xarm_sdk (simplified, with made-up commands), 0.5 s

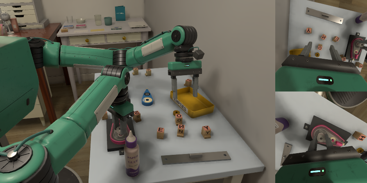R 521 61 57, 1 0 -100, -84 54 -1, 28. L 738 185 153, 12 -33 -94, -93 -37 1, 64. Base. Camera 734 -500 560, -21 84 -51, 97 24 -2
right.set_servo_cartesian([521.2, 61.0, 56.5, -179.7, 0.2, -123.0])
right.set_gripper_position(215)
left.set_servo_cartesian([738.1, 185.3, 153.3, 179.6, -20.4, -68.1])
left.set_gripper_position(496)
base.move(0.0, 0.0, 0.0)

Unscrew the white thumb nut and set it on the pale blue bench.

right.set_servo_cartesian([520.0, 66.7, 76.6, -179.7, 0.2, -125.5])
right.set_gripper_position(0)
left.set_servo_cartesian([738.1, 185.1, 153.4, 179.6, -20.4, -68.1])
base.move(0.0, 0.1, 0.0)
